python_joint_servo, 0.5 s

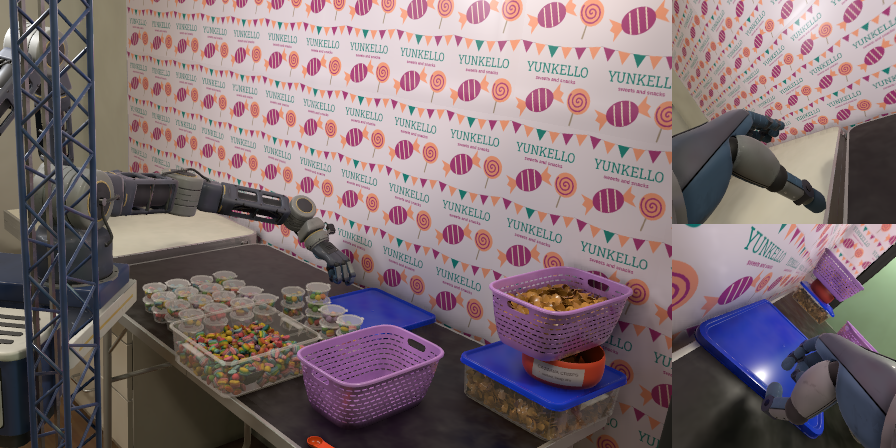R joints 11 99 -80 52 -140 -60 -87, 641 -633 36, -4 -26 -97, -70 -69 21, 12, tips 14 22 90, 14 57 91, 5 37 63, -8 34 55. L joints -23 40 -11 129 -17 -65 32, 719 -59 196, 44 -49 -75, -82 11 -56, 81, tips 13 11 103, 18 -89 104, 3 -89 105, -11 -90 102. Torso joints 487. Camera -1113 -718 688, 96 6 -27, 8 -99 7
right.servo_j([0.192, 1.721, -1.404, 0.913, -2.438, -1.050, -1.515])
right.gripper.move(0.012)
right.move_thumb(0.014, 0.022, 0.090)
right.move_index(0.014, 0.057, 0.091)
right.move_middle(0.005, 0.037, 0.063)
right.move_ring(-0.008, 0.034, 0.055)
left.servo_j([-0.393, 0.702, -0.198, 2.244, -0.302, -1.141, 0.561])
left.gripper.move(0.081)
left.move_thumb(0.013, 0.011, 0.103)
left.move_index(0.018, -0.089, 0.104)
left.move_middle(0.003, -0.089, 0.105)
left.move_ring(-0.011, -0.090, 0.102)
torso.move(0.487)

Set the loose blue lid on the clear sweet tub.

right.servo_j([0.217, 1.765, -1.400, 0.863, -2.433, -1.044, -1.474])
right.move_thumb(0.015, 0.022, 0.090)
right.move_ring(-0.009, 0.034, 0.056)
left.move_thumb(0.013, 0.010, 0.104)
